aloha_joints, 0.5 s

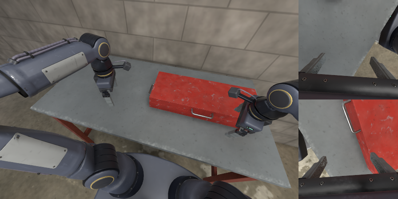R joints -55 -14 -33 115 -32 74 -45, 340 -235 179, 23 1 -97, 93 -29 21, 108. L joints -48 -9 -39 106 -25 85 -57, 329 283 183, 0 0 -100, -94 -35 0, 110. Torso joints 384. Base. Camera 43 22 591, 59 18 -79, 29 -96 0
[-0.837, -0.155, -0.681, 1.856, -0.442, 1.475, -0.995, 1.00, -0.954, -0.250, -0.576, 2.009, -0.556, 1.292, -0.788, 0.98, 0.384, 0.000, 0.000, 0.000]

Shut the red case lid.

[-0.838, -0.155, -0.679, 1.855, -0.442, 1.477, -0.994, 1.00, -0.962, -0.281, -0.613, 1.956, -0.546, 1.386, -0.784, 1.00, 0.384, 0.000, 0.000, 0.000]
